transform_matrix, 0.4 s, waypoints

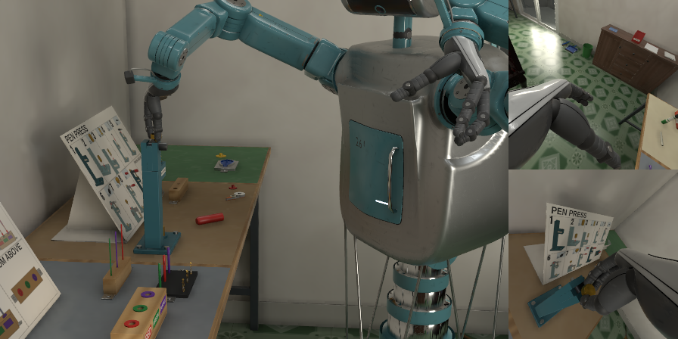R 523 -315 284, 0 0 -100, -13 -99 0, 17, tips 14 30 124, 24 61 126, 6 62 125. L 347 428 441, 78 -1 -62, 25 -91 33, 96, tips 15 12 123, 21 -106 124, 4 -106 125. Base. Camera 1010 1256 628, -41 -88 -25, -91 42 0
right matrix: 0.992 -0.128 -0.003 0.523 -0.128 -0.992 0.002 -0.315 -0.004 -0.002 -1.000 0.284; gripper: 0.017; thumb: 0.014 0.030 0.124; index: 0.024 0.061 0.126; middle: 0.006 0.062 0.125
left matrix: 0.569 0.250 0.783 0.347 0.413 -0.911 -0.009 0.428 0.711 0.329 -0.621 0.441; gripper: 0.096; thumb: 0.015 0.012 0.123; index: 0.021 -0.106 0.124; middle: 0.004 -0.106 0.125
base: 0.000 0.000 0.000

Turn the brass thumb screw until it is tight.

right matrix: 0.983 0.186 -0.003 0.523 0.186 -0.983 0.000 -0.316 -0.003 0.000 -1.000 0.284; gripper: 0.022; thumb: 0.014 0.027 0.124; index: 0.024 0.064 0.126; middle: 0.006 0.065 0.125
left matrix: 0.568 0.250 0.784 0.347 0.413 -0.911 -0.010 0.427 0.711 0.329 -0.621 0.442
